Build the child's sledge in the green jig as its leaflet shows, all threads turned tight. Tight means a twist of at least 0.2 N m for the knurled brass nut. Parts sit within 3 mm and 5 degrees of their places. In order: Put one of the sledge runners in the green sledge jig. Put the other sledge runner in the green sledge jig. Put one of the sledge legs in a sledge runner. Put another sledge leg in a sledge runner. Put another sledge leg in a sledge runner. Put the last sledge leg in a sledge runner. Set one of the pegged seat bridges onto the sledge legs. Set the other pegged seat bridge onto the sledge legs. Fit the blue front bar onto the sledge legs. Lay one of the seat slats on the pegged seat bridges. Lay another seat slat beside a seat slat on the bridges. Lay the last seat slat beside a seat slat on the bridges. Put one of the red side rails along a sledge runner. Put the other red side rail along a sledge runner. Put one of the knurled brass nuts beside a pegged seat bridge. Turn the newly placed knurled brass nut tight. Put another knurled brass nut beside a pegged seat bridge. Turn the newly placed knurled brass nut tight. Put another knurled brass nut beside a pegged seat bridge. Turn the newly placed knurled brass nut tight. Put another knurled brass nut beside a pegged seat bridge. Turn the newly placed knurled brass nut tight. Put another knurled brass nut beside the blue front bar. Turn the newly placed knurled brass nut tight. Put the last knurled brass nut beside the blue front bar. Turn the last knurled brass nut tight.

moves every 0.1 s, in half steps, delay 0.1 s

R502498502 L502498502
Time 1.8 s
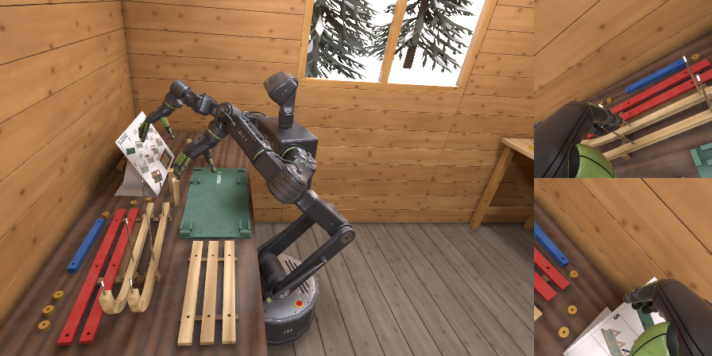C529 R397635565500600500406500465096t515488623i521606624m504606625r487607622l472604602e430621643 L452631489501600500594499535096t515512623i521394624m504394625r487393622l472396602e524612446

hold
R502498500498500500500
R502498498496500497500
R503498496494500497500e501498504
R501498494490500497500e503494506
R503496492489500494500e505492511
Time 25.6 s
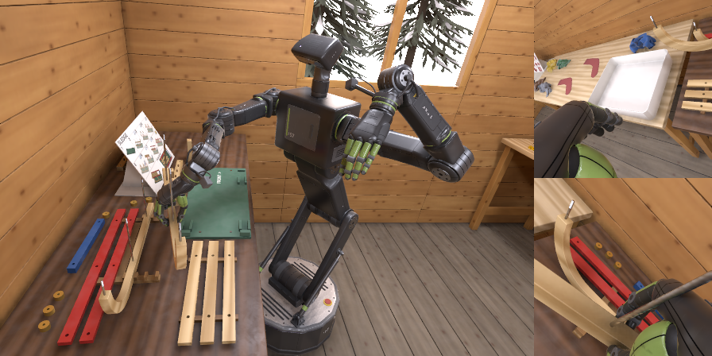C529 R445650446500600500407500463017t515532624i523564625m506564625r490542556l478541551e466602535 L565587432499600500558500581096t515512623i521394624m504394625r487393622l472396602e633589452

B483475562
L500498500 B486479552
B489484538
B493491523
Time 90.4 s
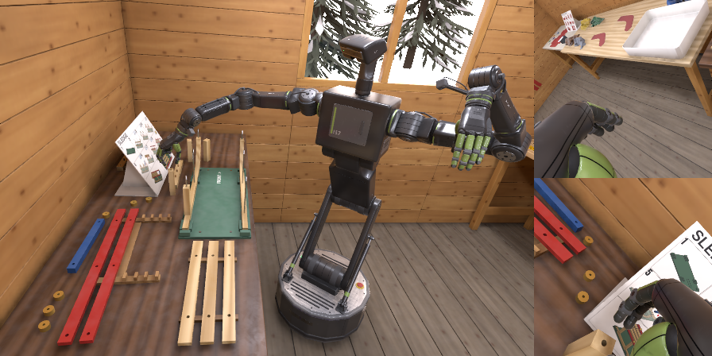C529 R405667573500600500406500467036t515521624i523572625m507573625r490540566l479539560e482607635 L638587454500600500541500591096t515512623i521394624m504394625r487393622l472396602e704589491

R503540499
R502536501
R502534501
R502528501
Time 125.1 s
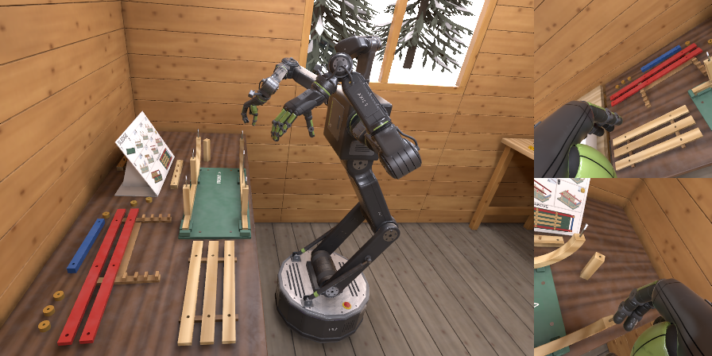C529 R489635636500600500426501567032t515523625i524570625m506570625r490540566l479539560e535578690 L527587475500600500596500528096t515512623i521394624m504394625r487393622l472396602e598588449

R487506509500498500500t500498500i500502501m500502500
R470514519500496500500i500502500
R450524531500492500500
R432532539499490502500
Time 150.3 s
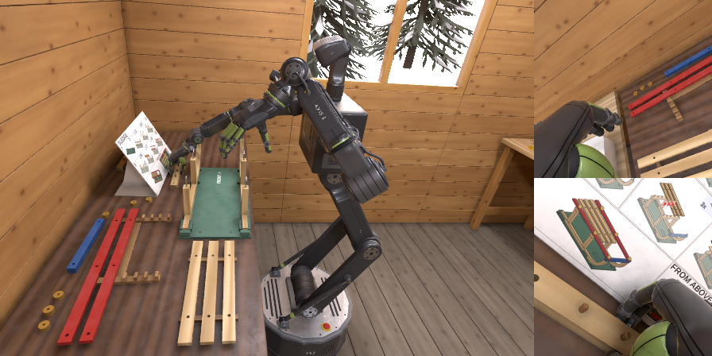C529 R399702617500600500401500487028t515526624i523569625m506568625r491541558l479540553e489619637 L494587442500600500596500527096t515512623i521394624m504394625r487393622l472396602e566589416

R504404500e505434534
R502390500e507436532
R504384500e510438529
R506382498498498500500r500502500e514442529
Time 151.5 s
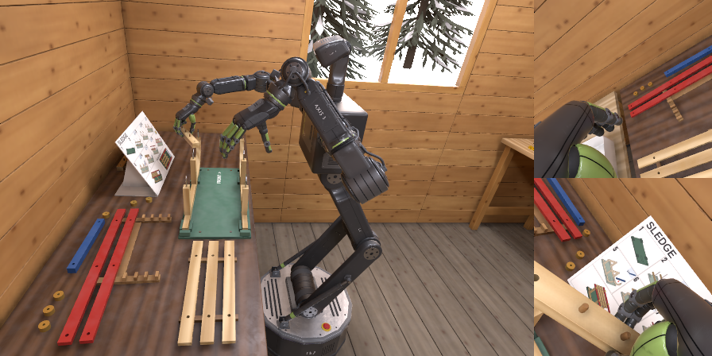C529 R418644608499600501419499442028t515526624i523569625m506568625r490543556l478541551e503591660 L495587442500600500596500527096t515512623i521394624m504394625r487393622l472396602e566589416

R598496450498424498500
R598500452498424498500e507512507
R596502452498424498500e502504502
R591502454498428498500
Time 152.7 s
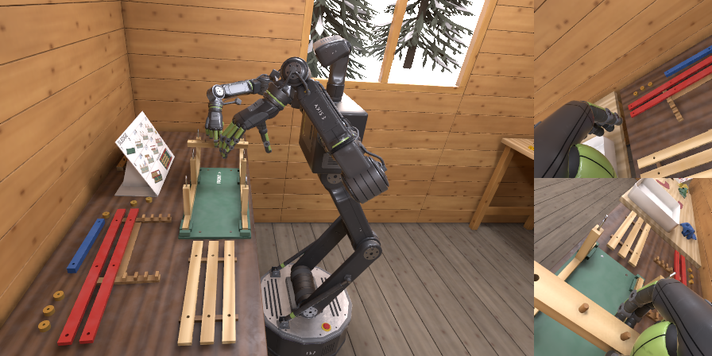C529 R456646589500600500510500401028t515526624i523569625m506568625r490543556l478541551e506596663 L495587442500600500596500527096t515512623i521394624m504394625r487393622l472396602e566589416

R504510500500498500500
R506512501
R504512502
R504506502
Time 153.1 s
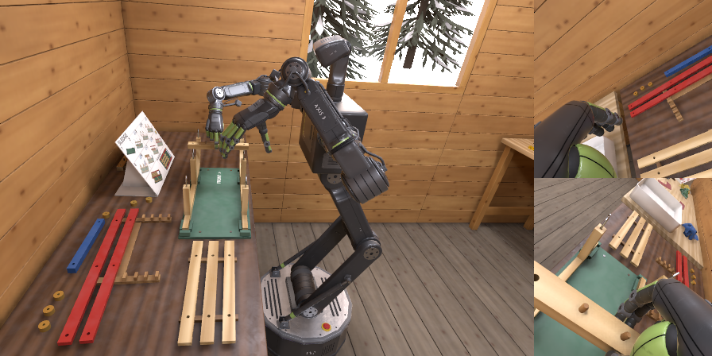C529 R457649588500600500511500401028t515526624i523569625m506568625r490543556l478541551e505597663 L495587442500600500596500527096t515512623i521394624m504394625r487393622l472396602e566589416

hold
R502500502
R502506502
R502508502
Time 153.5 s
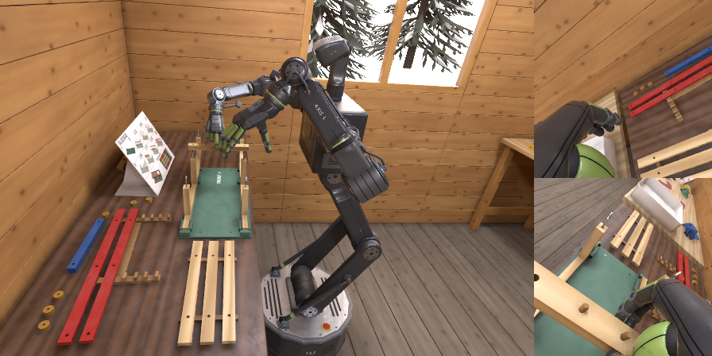C529 R457650588500600500511500401028t515526624i523569625m506568625r490543556l478541551e506597663 L495587442500600500596500527096t515512623i521394624m504394625r487393622l472396602e566589416

R502506500
R502504500
hold
hold
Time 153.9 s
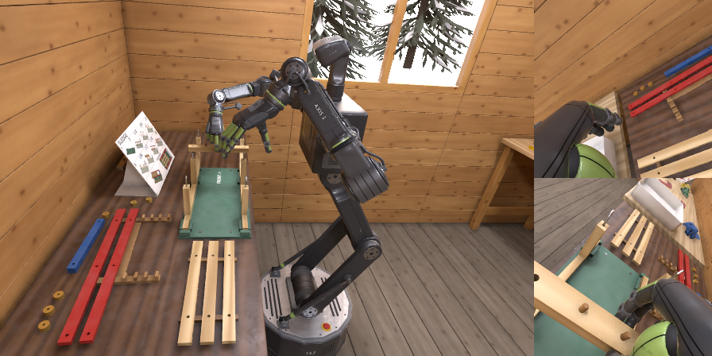C529 R457652588500600500511500401028t515526624i523569625m506568625r490543556l478541551e506598663 L495587442500600500596500527096t515512623i521394624m504394625r487393622l472396602e566589416

R502496502
R502498502
R502510502500498502500
R502522502
R502530502
R502532502
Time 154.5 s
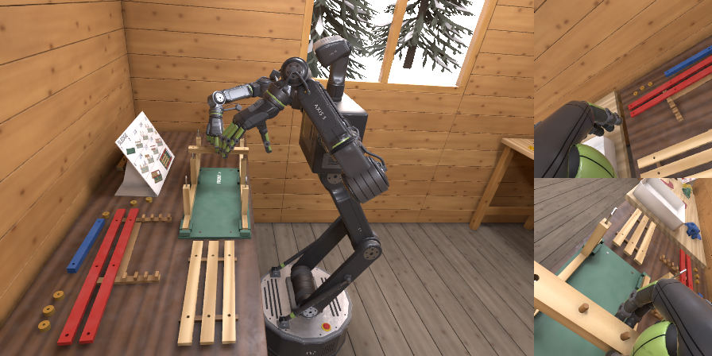C529 R457654588499600500512500401028t515526624i523569625m506568625r490543556l478541551e505599663 L495587442500600500596500527096t515512623i521394624m504394625r487393622l472396602e566589416

R502526502
R502518500
R502514500e498500498
R502510500e498498498
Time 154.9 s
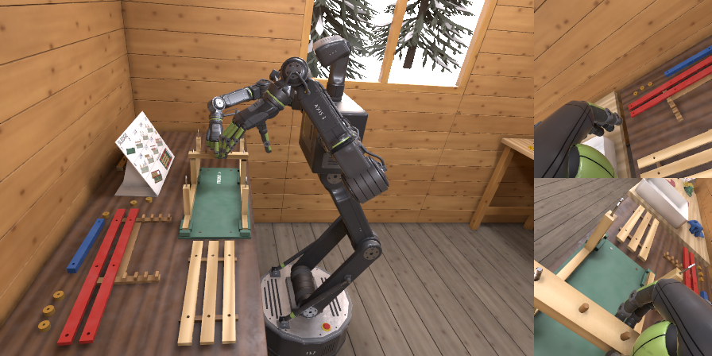C529 R457660588499600500512500401028t515526624i523569625m506568625r490543556l478541551e505602663 L495587442500600500596500527096t515512623i521394624m504394625r487393622l472396602e566589416

R502504502
Rt501509498i500496499m500496499
Rt500503500i500499500m500499500
Rt500499500i500501500m500501500
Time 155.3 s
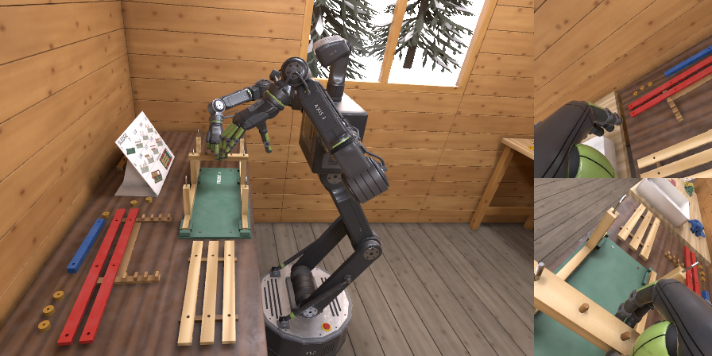C529 R457662588499600500512500401029t515525625i524569625m506569626r490543556l478541551e505602663 L495587442500600500596500527096t515512623i521394624m504394625r487393622l472396602e566589416

Rt500497500i500503500m500503500
Rt500495500i500505500m500505500
Rt500494500i500505500m500505500r500498503l500500503
Rt500496500i500503500m500503500r500499503l500499503
Rr500498506l501498506
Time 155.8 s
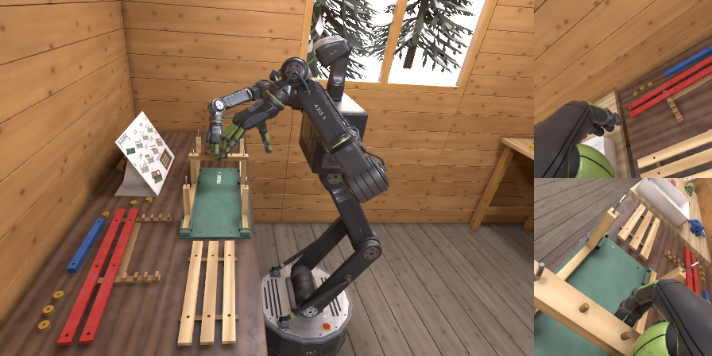C529 R457662589499600500512500401039t515520625i524574625m506574626r490542558l478541552e505602663 L495587442500600500596500527096t515512623i521394624m504394625r487393622l472396602e566589416

Rr500499503l500499504
Rl500500503
Rr500500502l500500502
hold
Rr500500502
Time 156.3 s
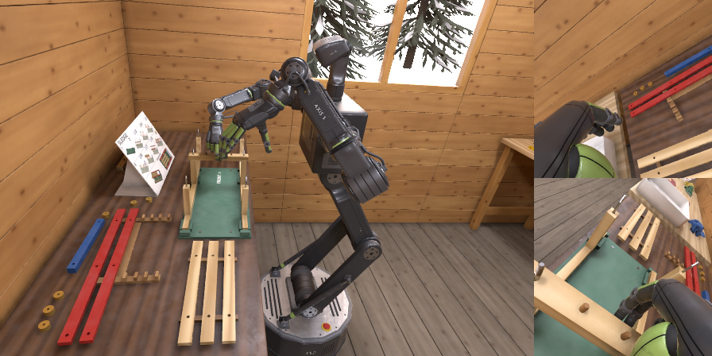C529 R457662589499600500512500401041t515519625i524575625m507575625r490541563l478540558e505602663 L495587442500600500596500527096t515512623i521394624m504394625r487393622l472396602e566589416

R502496500r500500502l501500501
R502484500
R500468500l500500501
R502458502r500499501
R502450502
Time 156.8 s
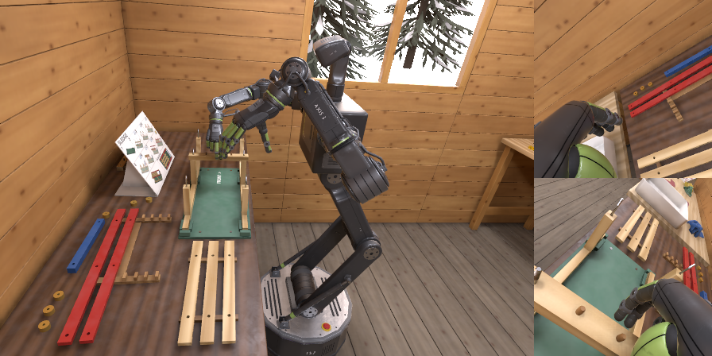C529 R457659588499600500512500401041t515519625i524575625m507575625r490541565l479539559e505601663 L495587442500600500596500527096t515512623i521394624m504394625r487393622l472396602e566589416

R502436502
R500428502e500472500 Le498500500
R500426502500500498500e498468496
R502434500
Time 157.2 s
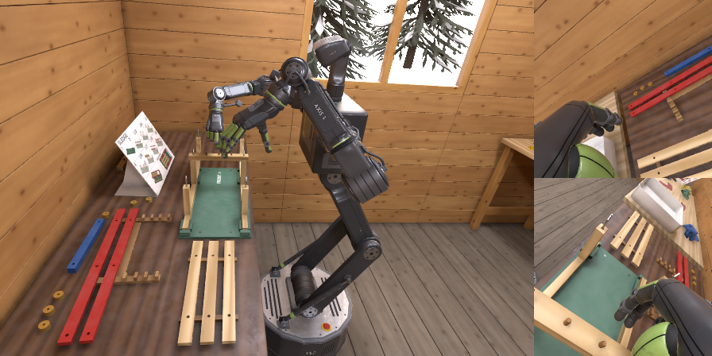C529 R457646589499600500512500401041t515519625i524575625m507575625r490540566l478539559e506596664 L495587442500600500596500527096t515512623i521394624m504394625r487393622l472396602e565589416

R504450500
R502462500
hold
R502492502
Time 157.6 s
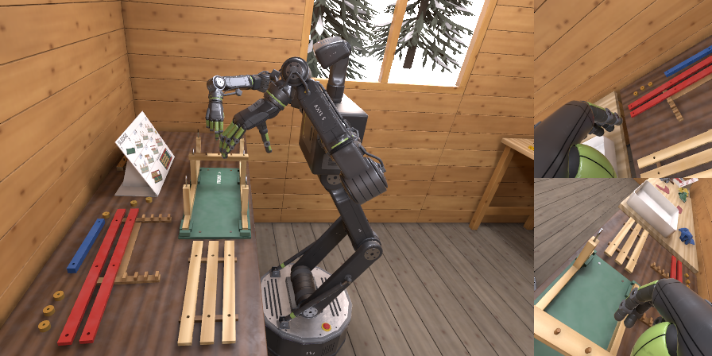C529 R457635588500600500512500401041t515519625i524575625m507575625r490540566l478539559e506592663 L495587442500600500596500527096t515512623i521394624m504394625r487393622l472396602e565589416

R502498502
hold
hold
B503496502
B508488504
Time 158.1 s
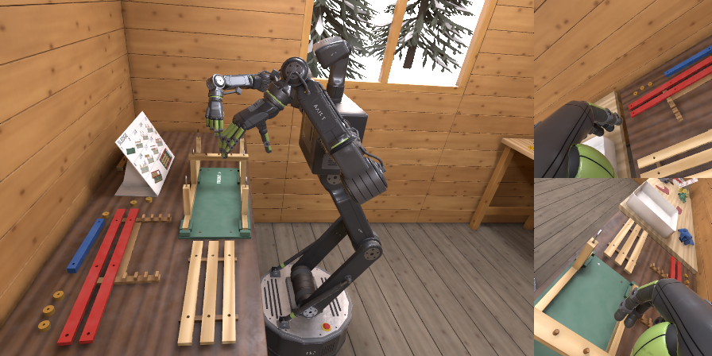C529 R457634588500600500512500401041t515519625i524575625m507575625r490540566l478539559e505592663 L495587442500600500596500527096t515512623i521394624m504394625r487393622l472396602e565589416

B513480508
B518472511
B524464513
R496500506498500500500 B528457515
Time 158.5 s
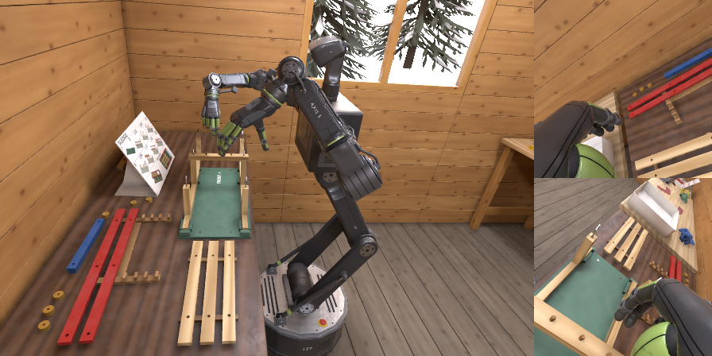C529 R451634592500600501514501401041t515519625i524575625m507575625r490540566l478539559e497592669 L492587446500600500596500530096t515512623i521394624m504394625r487393622l472396602e561589423

B532453518
R500500500 B535449520
B537445521
B538443522
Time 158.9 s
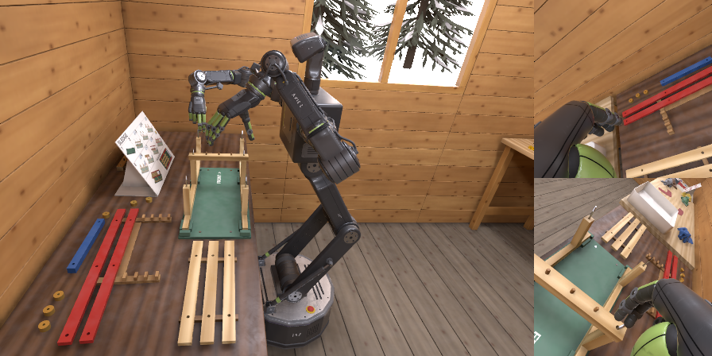C529 R433635605500600500519500402041t515519625i524575625m507575625r490540566l478539559e476592683 L481587461500600500594500534096t515512623i521394624m504394625r487393622l472396602e553589441

B539443522
B539443522
B537445521
B535448520
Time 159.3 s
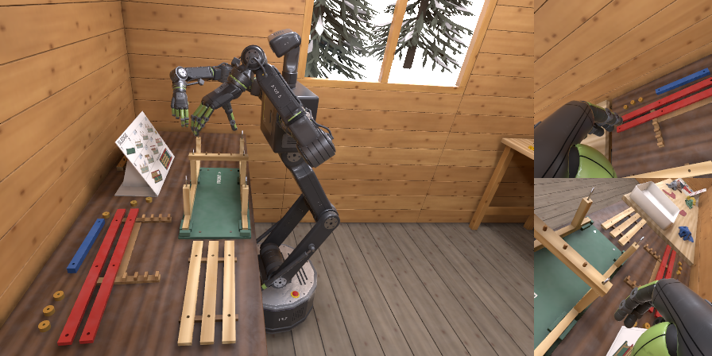C529 R410635618500600500525500403041t515519625i524575625m507575625r490540566l478539559e448592698 L468587478500600500591500540096t515512623i521394624m504394625r487393622l472396602e541589462

B532452518
B528457516
B524463514
B520471512
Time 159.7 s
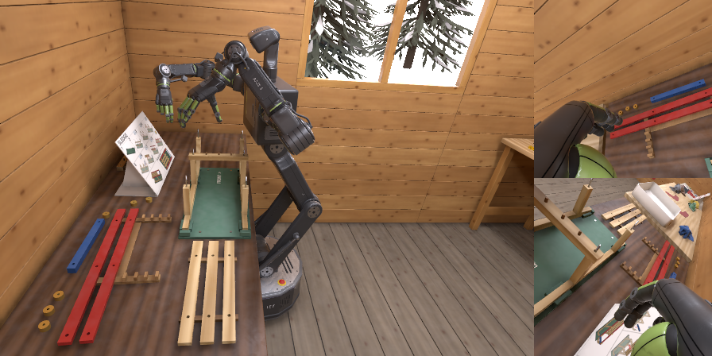C529 R390635628500600500531500405041t515519625i524575625m507575625r490540566l478539559e424592710 L455587492500600500589500545096t515512623i521394624m504394625r487393622l472396602e530589479

B514479508
B508487505
hold
hold
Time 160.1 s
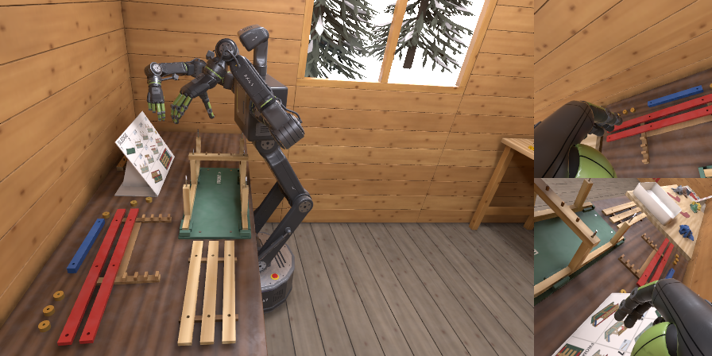C529 R381635633500600500533500406041t515519625i524575625m507575625r490540566l478539559e412592716 L449587498500600500588500548096t515512623i521394624m504394625r487393622l472396602e525589487

hold
R502498500
hold
hold
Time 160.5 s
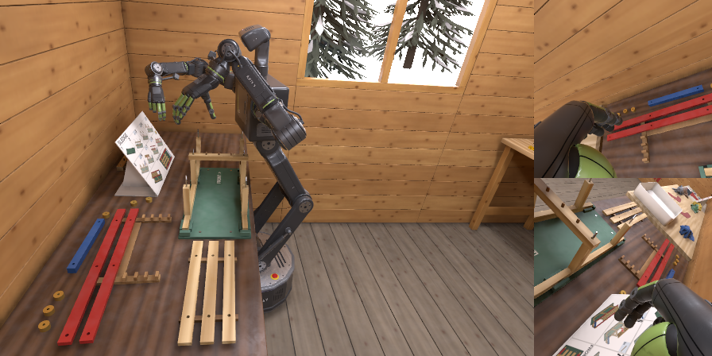C529 R382634632500600500533500406041t515519625i524575625m507575625r490540566l478539559e412592716 L451587497499600500588500548096t515512623i521394624m504394625r487393622l472396602e524589487

hold
hold
hold
hold
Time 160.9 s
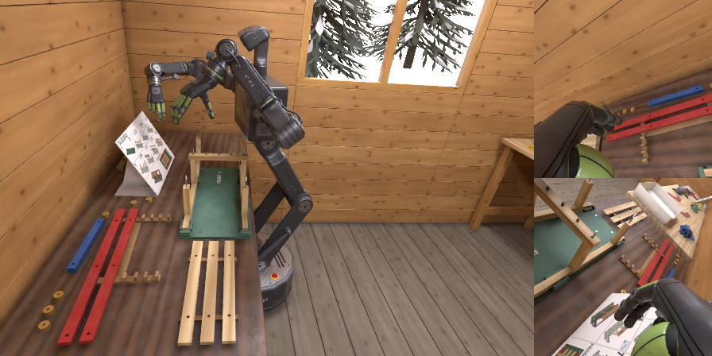C529 R381635632500600500533500406041t515519625i524575625m507575625r490540566l478539559e412592716 L450587497500600500588500548096t515512623i521394624m504394625r487393622l472396602e524589488

R489494492500514500500
R474490484500530500500
R459486474500546500500
R450482467500560500500
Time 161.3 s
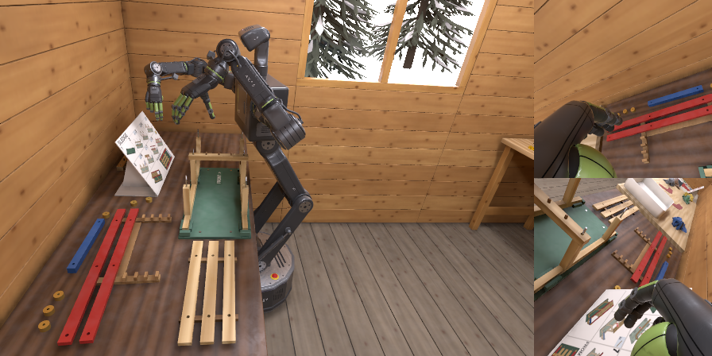C529 R379634630500600500523500403041t515519625i524575625m507575625r490540566l478539559e412592715 L450587497500600500588500548096t515512623i521394624m504394625r487393622l472396602e524589488

R441478459500570502500e489474478
R437476457500574502500e486460468
R434476454500578502500
R433476456500578502500
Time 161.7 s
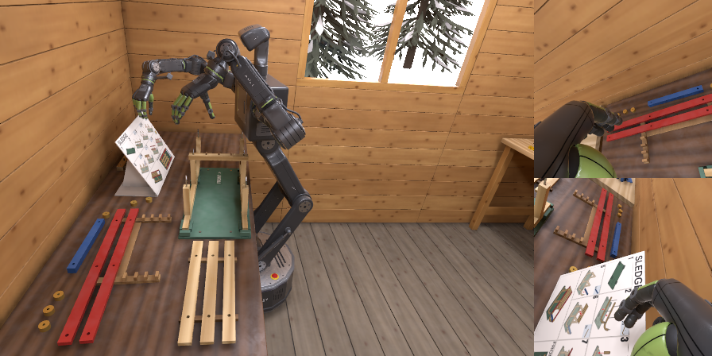C529 R366630622500600500475500403041t515519625i524575625m507575625r490540566l478539559e409586710 L450587497500600500588500548096t515512623i521394624m504394625r487393622l472396602e524589488

R434476454500580502500
R434476454500580502500
R433476456500578502500e480456410
R435478457500578502500e484460399
